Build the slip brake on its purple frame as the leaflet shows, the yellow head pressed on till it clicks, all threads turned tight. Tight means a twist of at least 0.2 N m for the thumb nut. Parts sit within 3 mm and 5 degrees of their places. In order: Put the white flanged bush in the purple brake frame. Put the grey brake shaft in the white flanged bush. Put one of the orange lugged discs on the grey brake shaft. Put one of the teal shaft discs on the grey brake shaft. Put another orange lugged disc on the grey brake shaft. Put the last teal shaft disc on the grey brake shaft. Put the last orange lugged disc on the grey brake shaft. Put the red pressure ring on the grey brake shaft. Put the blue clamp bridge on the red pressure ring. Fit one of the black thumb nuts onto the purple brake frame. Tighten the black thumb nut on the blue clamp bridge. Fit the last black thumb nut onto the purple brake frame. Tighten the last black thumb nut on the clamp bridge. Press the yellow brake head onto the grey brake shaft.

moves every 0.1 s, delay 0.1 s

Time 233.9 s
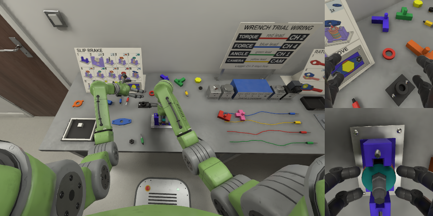C557 R501675348501600500503499600050t519467632i518533632m482533632r482467632e532628279 L456661392552564557574500433113t518564647i518435647m482435647r482565647e441637283 E502557

R501471504500502502500 L479503488493502506500t500494500i500510500m500511500r500489500
R504475513500504504500e500488514 L475504486492502507500t500495500i500511500m500511500r500489500
R513480521500507508500t500505499i500495499m500495499r500505499e507493517 L471504485491502509500t500495500i500511500m500512500r500488500
R528484525501511512500t500502499i500496499m500496499r500504499 L468504483490502510500t500493500i500511499m500511497r500488496
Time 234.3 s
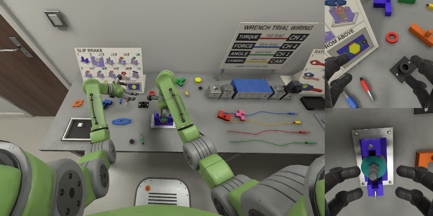C557 R502664353497600501507499600049t519467632i518533632m482533632r482467632e532623282 L446663387547574549572499431092t518556647i518448647m482448647r482551647e439636284 E502557

R543488520502513515500t500501499i500499499m500499499r500501499 L466505482489502510500t500492500i500511493m500511492r500488491e490496509
R554492510503515517500t500501499i500497499m500497499r500503499 L467504481489502511500t500492500i500512488m500512487r500490489
R560496496504515517500t500504498i500494498m500494498r500506498 L467503480489502511500t500491496i500505493m500505493r500496493
R559498484506515516500t500502500i500499500m500499500r500501500 L466503480489502511500t500491493i500504493m500504494r500497494
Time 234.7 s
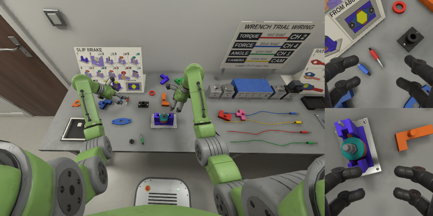C557 R521659359475597507528500596042t519471631i518528630m482528630r482472630e543623283 L431665378536586535570500429066t518546647i518464638m482465637r482535637e435633286 E502557

R558501480507516516500r500499501 L465505481489503511500t500491490
R558502485508517517500m500502501 L465505482490503511500t500495493i500502496
R559503494509517518500 L465506482490502511500t500497494m500500499
R559504500510517517500 L466506482490502511500t500497498i500501500m500501500r500499500
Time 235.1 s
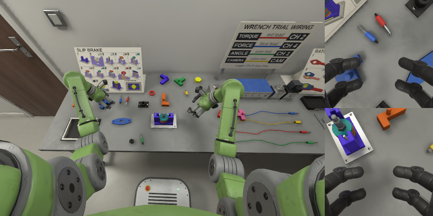C557 R546658354455585526550500587040t519472631i518528631m482528630r482472631e554629268 L415668371523595521568500426053t518536636i518466633m482467633r482533633e431630290 E502557

R556504503511517515500 L468505483490502511500t500497501i500506498m500506498r500494498
R550503503511515512500 L470505484491502510500t500501501i500500499m500499500r500501500
R540502502509512509500 L474504485492502509500t500500497i500498500m500498500r500502500
R527502501506509506500 L478502488494501508500t500500497i500497501r500503501
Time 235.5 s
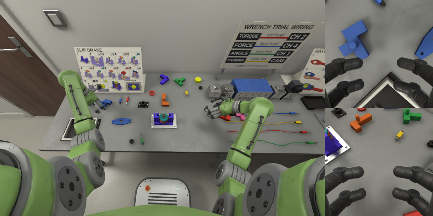C557 R568659356447569550569500573040t519472631i518528631m482528631r482472631e560633261 L400671363509599507565499424049t518534636i518469632m482469632r482532632e428628291 E502557

R515501500504505503500 L483502490495501506500
R506500499502502501500 L488502493496501504500
L493501496498500503500
hold
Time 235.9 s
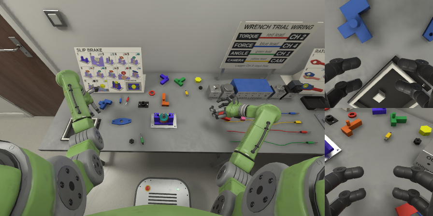C557 R574660356447564556573500568040t519472631i518528631m482528631r482472631e562634260 L394672360502600500565499424051t518534633i518467633m482467632r482533633e426627293 E502557

hold
hold
R501500499
hold
B505506500
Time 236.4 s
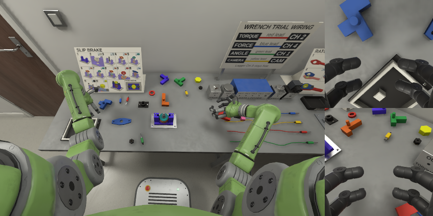C557 R574660356447564556573500568040t519472631i518528631m482528631r482472631e562634260 L393672360501600500565499424051t518534633i518467633m482467632r482533633e427627293 E502557

R500499499 B512518501
L498501500 B521530502
B527539502
B532545502
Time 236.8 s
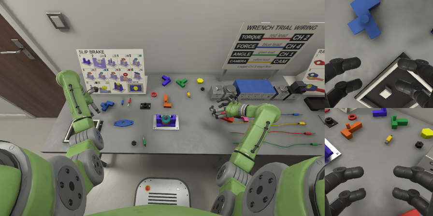C556 R573660357447563556573500568040t519472631i518528631m482528631r482472631e559634262 L392671361500600500565500424051t518534633i518467633m482467632r482533633e424627295 E502557

B533548503
B533547503
B529541502
B523533501
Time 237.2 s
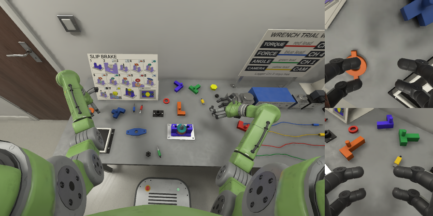C557 R574660356448564556573500568040t519472631i518528631m482528631r482472631e563634259 L394672359501600500565499424051t518534633i518467633m482467632r482533633e428627292 E502557

B515522501
B507510501
hold
hold
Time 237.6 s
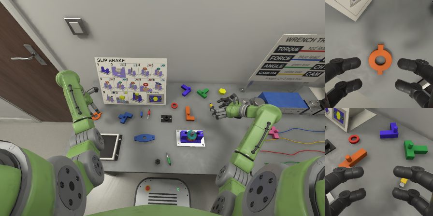C557 R575660355448564556573500568040t519472631i518528631m482528631r482472631e564634259 L395672359501600500565499424051t518534633i518467633m482467632r482533633e429627291 E502557

hold
hold
hold
hold
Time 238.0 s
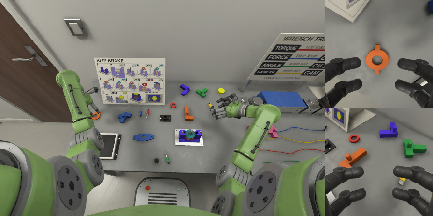C557 R574660357447564556573500568040t519472631i518528631m482528631r482472631e561634261 L393671360500600500565500424051t518534633i518467633m482467632r482533633e426627293 E502557

hold
hold
hold
L501505497
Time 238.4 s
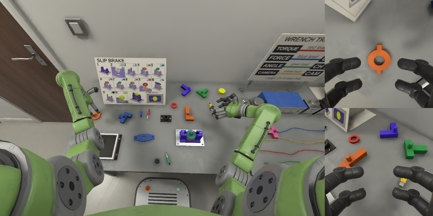C557 R574660356448564556573500568040t519472631i518528631m482528631r482472631e562634260 L393672359501600500565499424051t518534633i518467633m482467632r482533633e427627292 E502557

L500513496
L499516496
L500513496501500501500
L501507497
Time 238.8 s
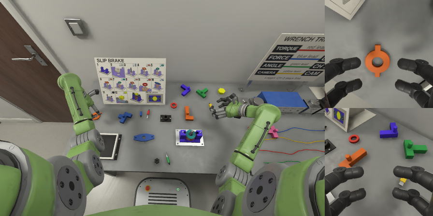C557 R574660356447564556573500568040t519472631i518528631m482528631r482472631e562634260 L393676359501600500565499424051t518534633i518467633m482467632r482533633e427629291 E502557

L501502498
hold
hold
L497506498499500500500
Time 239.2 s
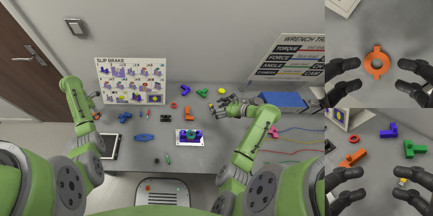C557 R574660356447564556573500568040t519472631i518528631m482528631r482472631e561634260 L393678358500600501565501424051t518534633i518467633m482467632r482533633e428630290 E502557

L495513498499499500500
L495519498
L496520499
L499517498
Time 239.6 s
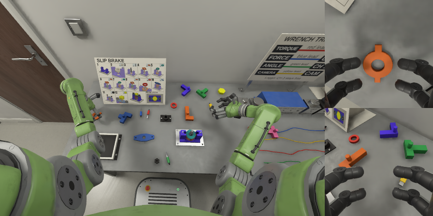C557 R574660356447564556573500568040t519472631i518528631m482528631r482472631e562634260 L392684358500600499565499424051t518534633i518467633m482467632r482533633e427630290 E502557

L500512498
L501509499
L500507499
hold
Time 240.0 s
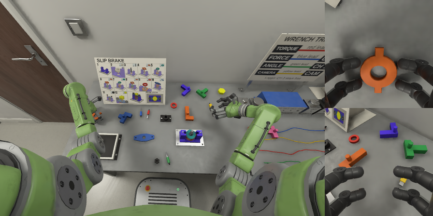C557 R574660356447564556573500568040t519472631i518528631m482528631r482472631e562634260 L391690358500600499565500424050t518534633i518467632m482467632r482533633e427631290 E502557

Lt500496498i500502498m500503498r500497498
Lt500494498i500505498m500505498r500495498
Li500505499r500495499
Lt500498500i500505500m500505500r500495500
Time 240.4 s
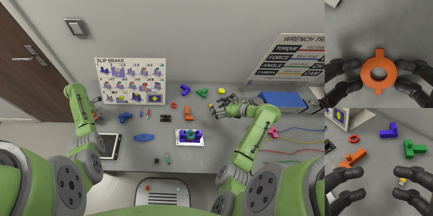C557 R574660357447564556573500568040t519472631i518528631m482528631r482472631e561634261 L391690358500600500565500424045t518530631i518469630m482469631r482531630e427631290 E502557

L501502498i500499500m500500501r500495500
Lt500496499i500502499m500502499r500498499
Lt500494498i500505498m500505498r500496498
Li500507499
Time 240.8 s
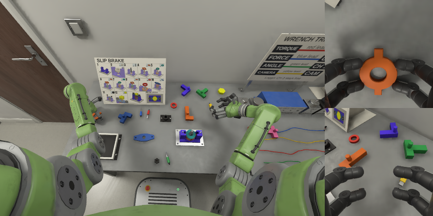C557 R574660356447564556573500568040t519472631i518528631m482528631r482472631e561634261 L391691358500600500565500424042t518528631i518470630m482470630r482528630e427631290 E502557

Lt500495499i500506499m500506499
hold
hold
L500498498
L500494498
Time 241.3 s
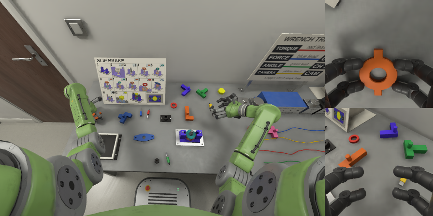C557 R574660356447564556573500568040t519472631i518528631m482528631r482472631e561634261 L391691358500600500565500424040t518527630i518471630m482471630r482528629e427631290 E502557

L500489499
L502486499
L511481497500502499500
L523478494500504499500
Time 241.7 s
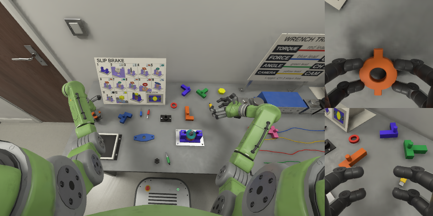C557 R574660356447564556573500568040t519472631i518528631m482528631r482472631e562634260 L392686357500600500565500424040t518527631i518471630m482471630r482528629e427631289 E502557

L538478492500506500500
L551480492499508500500
L558482497499509500500
L561484503499510499500
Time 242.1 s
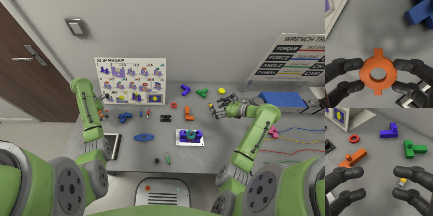C557 R574660356447564556573500568040t519472631i518528631m482528631r482472631e562634260 L410677355500600500557500418040t518527631i518471630m482471630r482528629e434633285 E502557

L561487512499509499500
L559489519499509499500e519494514
L559490521500508499500e519493518
L560491520500508499500e521491518
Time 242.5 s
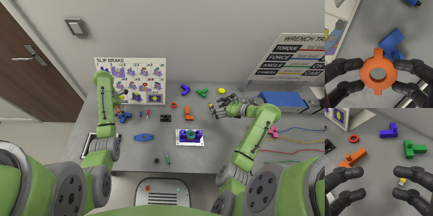C557 R574659356448564556573500568040t519472631i518528631m482528631r482472631e561634261 L435671361499600500546500411040t518527631i518471630m482471630r482528629e443632287 E502557

L561491516500508499500e522490515
L562492510500507499500e523491512
L562492504500507499500e524493508
L562492499500507499500e525494506
